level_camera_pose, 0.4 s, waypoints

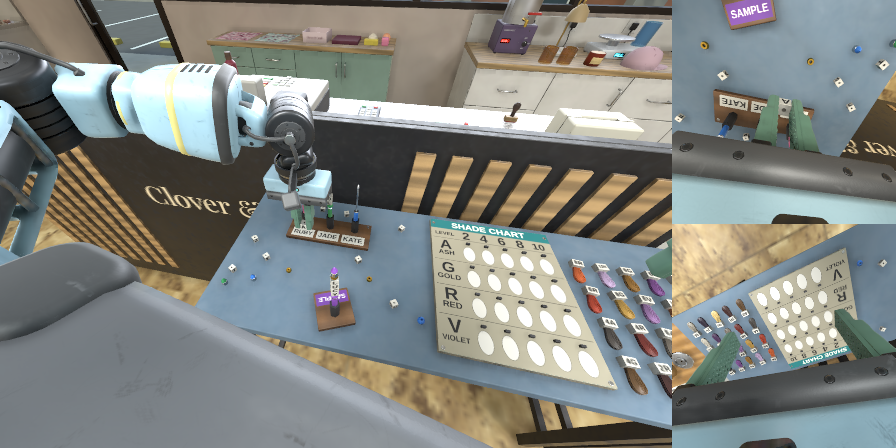R 384 208 116, 1 100 0, -92 0 38, 110. L -67 378 354, 0 100 -1, -98 0 21, 14. Base. Head 22 47. Camera 1388, 0 73 68, 100 0 0
R596552279501600500408500538110 L483594339500600499402500521014 B500500500 E500500

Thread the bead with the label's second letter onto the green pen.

R596552279500600500408500538110 L492585359500600500402500521010
